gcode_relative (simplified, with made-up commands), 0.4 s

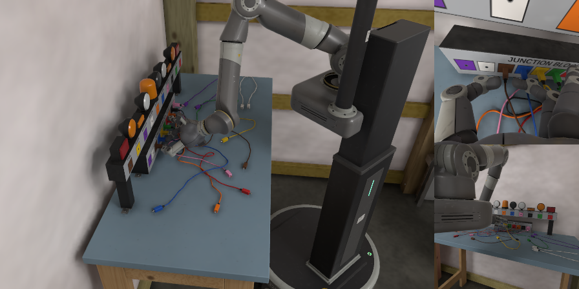R 422 547 907, 67 52 -53, 67 -74 12, 19, tips 0 -22 158, 30 120 161, 0 20 160, -30 123 158. Base. Camera -621 1118 1778, 63 -50 -60, -62 -78 0

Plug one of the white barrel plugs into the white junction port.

G91 G1 X-6.9 Y-56.2 Z21.2 A-4.4 B3.6 C11.3 S20.9
M100 (index) 0.0 1.5 -1.3
M100 (middle) 0.0 -1.3 -0.1
M100 (ring) 0.0 -0.1 0.4
